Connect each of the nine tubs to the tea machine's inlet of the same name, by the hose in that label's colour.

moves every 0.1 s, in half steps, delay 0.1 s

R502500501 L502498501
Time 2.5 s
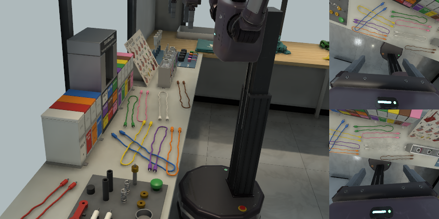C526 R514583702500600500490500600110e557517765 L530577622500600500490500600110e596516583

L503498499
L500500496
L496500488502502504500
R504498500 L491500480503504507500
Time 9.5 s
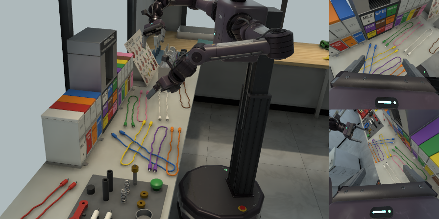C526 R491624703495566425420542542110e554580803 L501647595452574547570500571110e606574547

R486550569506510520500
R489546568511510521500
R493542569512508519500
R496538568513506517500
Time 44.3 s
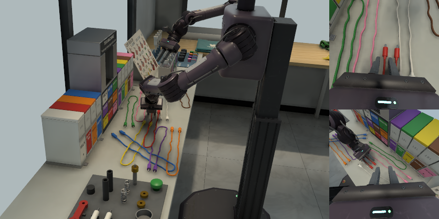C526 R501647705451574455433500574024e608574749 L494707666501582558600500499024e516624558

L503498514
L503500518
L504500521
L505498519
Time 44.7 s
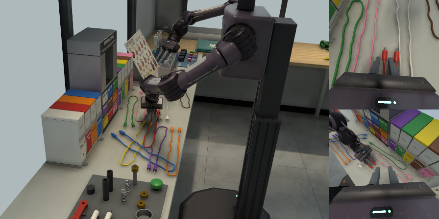C526 R501647705451574455433500574024e608574749 L495707669501582558600499499024e516625561

L504500517
hold
hold
hold
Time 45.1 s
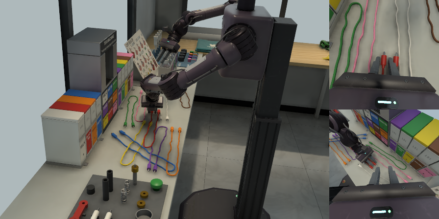C526 R501647705451574455433500574024e608574748 L495707672501582557600500499024e516625565

L501500498500500500477
hold
hold
hold
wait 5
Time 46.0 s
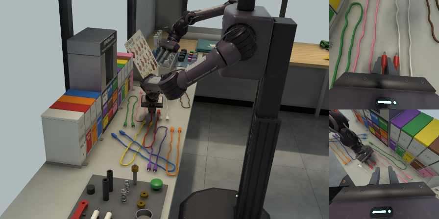C526 R501647705451574455433500574024e608574749 L495707672501582557600500499014e516625565

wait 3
L501484494
L503462488
L498434477502496501500e483476466
L494418468502492501500
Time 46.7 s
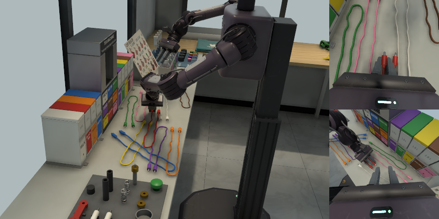C526 R501647705451574455433500574024e608574749 L495704672501582557600500499014e515624562

L487430464503482499500
L481454462503470499500
L477478465503464499500
L476492466504464500500
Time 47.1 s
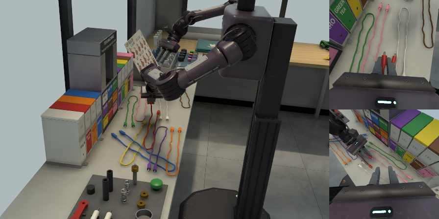C526 R501647705451574455433500574024e608574748 L492690664492581558599500513014e514620551

L475500468503466502500
L475502468503466502500
L475500468503464502500
L476500466503464502500
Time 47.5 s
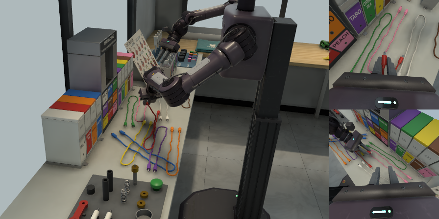C526 R501647705451574455433500574024e608574748 L486689658477579556592500539014e518623544

L476500466503466502500e510504483
L478500467503466502500
L477500465501464503500
L477500465501464503500
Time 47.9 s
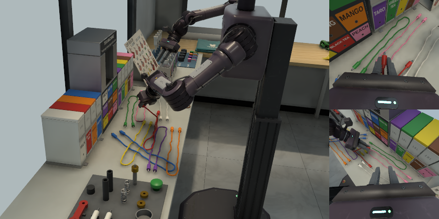C526 R501647705451574455433500574024e608574749 L481689651461578550578499562014e521624539

L478500467502466504500
L479502466502466504500
L477502465502466504500
L474502465502464504500e502506504
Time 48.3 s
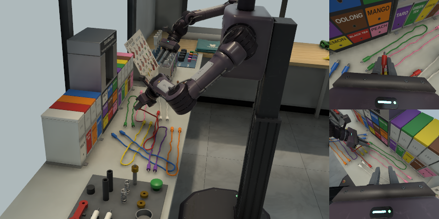C526 R501647705451574455433500574024e608574749 L475690643448576538559500581014e524627538

L469510469501464503500e499508513
L463516477501466503500e499510525
L452530487502466501500e496514540
L446538492500468500500
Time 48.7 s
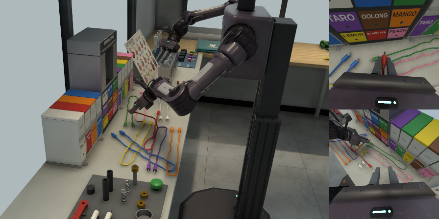C526 R501647705451574455433500574024e608574749 L468692637438575523535500594014e525629540

L454534498499476502500
L469522500499484502500
L487510499502492501500
hold
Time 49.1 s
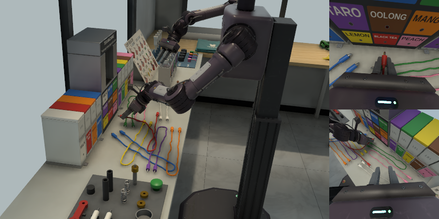C526 R501647705451575455433500574024e608574749 L458699637434574511516500599014e523631549

hold
L501498498
L498498499
L486498503498500499500
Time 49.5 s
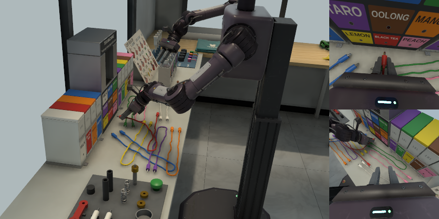C526 R501647705451574455433500574024e608574748 L458700637434574511515499599014e523631550

L472498507
L471498505
L475498503
L476496501
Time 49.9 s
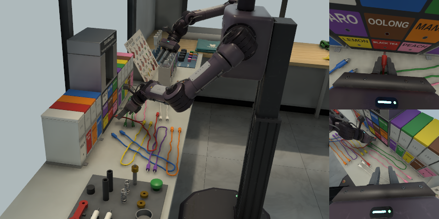C526 R501647705451574455433500574024e608574748 L452700638434575510515500599014e523631553

L477496500
L477498502
L475498503501500503500
L469498504501500506500
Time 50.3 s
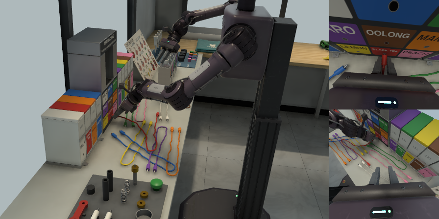C526 R501647705451574455433500574024e608574748 L448700639434575510515500599014e522631556

L462498505503500507500
L469498504
hold
hold
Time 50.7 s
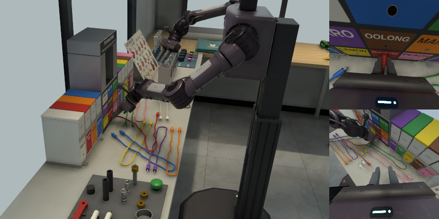C526 R502647705450574455433500574024e607575749 L446700639434574509515501599014e521631558

L487498502503500502500e492492498
L501498498503500499500
L506498499
hold
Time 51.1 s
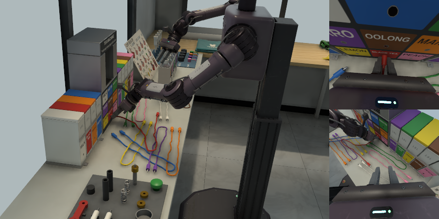C526 R501647705451575455433500574024e607575749 L446700639434575510515501599014e521630557

hold
hold
L503498499500500500510
hold
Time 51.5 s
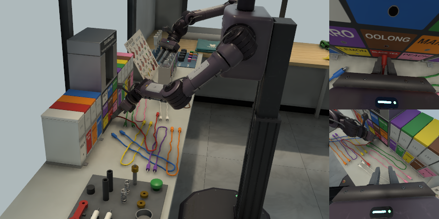C526 R501647705451575455433500574024e608574749 L446700639434575510515500599014e521630556

hold
hold
hold
hold
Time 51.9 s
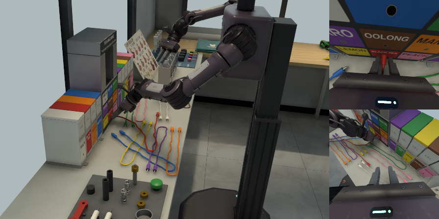C526 R501647705451574455433500574024e608574748 L447699639434575510515501599024e521630556

hold
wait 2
L502500497
hold
hold
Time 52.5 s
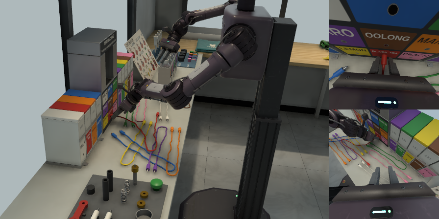C526 R501647705451574455433500574024e608575748 L447700639434575510515501599024e521630556

hold
L512486496
L526470492500502500500
L547448492500506500500
L565434490500510500500
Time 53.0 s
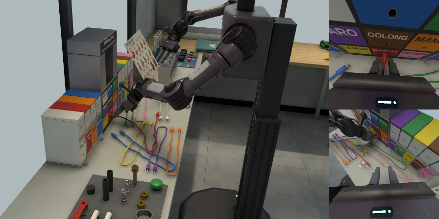C526 R501647705451574455433500574024e608575748 L449697638434575510516500599024e522631553

L575434497498520499500
L576446507498530499500e515500460
L573466522499534497500e510498476
L568486535499536494500e506502494
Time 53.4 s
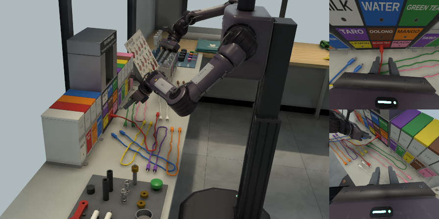C526 R501647705451574455433500574024e608574748 L464684638437575519530501595024e525631543

L564500542497536493500
L558502543498536496500
L555502541498536496500
L549502535498536496500
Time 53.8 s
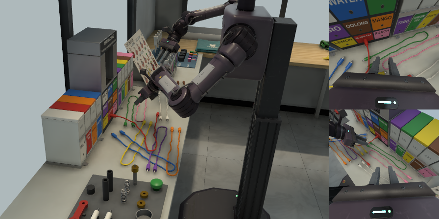C526 R501647705451574455433500574024e608574749 L478682647447578534555501584024e526632542

L543502529498536496500
L538502526499536497500
L534502521499536497500
L532502520498538496500e484488507
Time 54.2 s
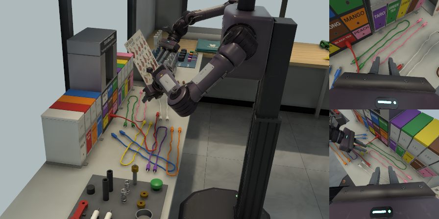C526 R501647705451574455433500574024e608574749 L488683654460579545575501566024e526632544

L532500520498536499500e484486511
L534500521498536499500
L534502521498536499500
L532504517498536499500
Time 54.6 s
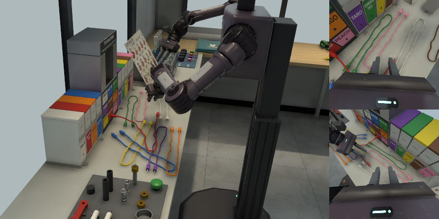C526 R501647705451574455433500574024e608574749 L495684659475581553591500542024e523629545

L530512516498536499500
L527518514498536499500
L521532508498536499500
L514544504498534499500
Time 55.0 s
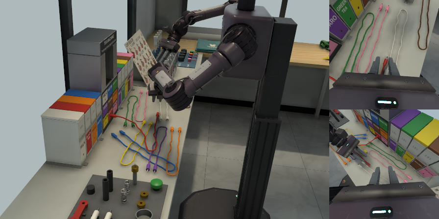C526 R501647705451574455433500574024e608574749 L501686663491582557599500516024e521628549

L509540501500526500500
L506526499502516501500
L503514495500508500500
L502504497
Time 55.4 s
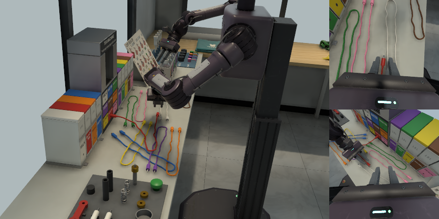C526 R501647705451575455433500574024e608574749 L503695664502582557600500496024e520628552

hold
hold
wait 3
L502498501
hold
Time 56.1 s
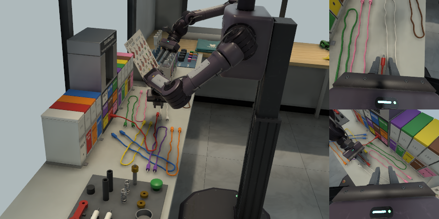C526 R501647705451574455433500574024e608574749 L503695664503582557600500495024e520628552

hold
hold
L498504487500502500487
L497512475
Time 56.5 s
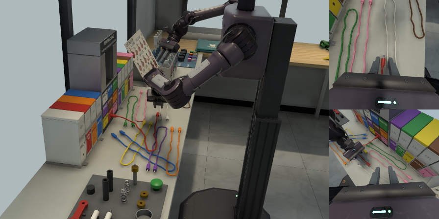C526 R501647705451574455433500574024e608574749 L503695664503582557600500495024e520628552

L494524461502504501500
L492532455502506501500
L496538469
L501538487500502500537
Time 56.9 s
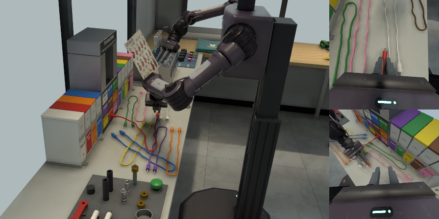C526 R501647705451574455433500574024e608574749 L501700657505582557600500491011e521628547

L502528497
L501518498
hold
L501502498
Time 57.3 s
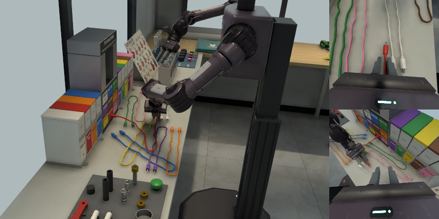C526 R501647705451574455433500574024e608574749 L501707656505582557600500490023e522630548

hold
hold
L504498498500500500476
hold
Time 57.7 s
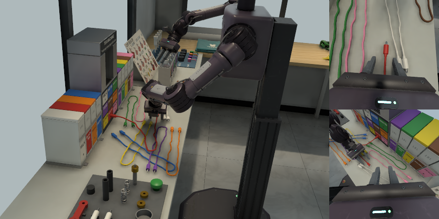C526 R501647705451575455433500574024e608574749 L501707656505582557600500491048e523630548

L501498498
hold
hold
hold
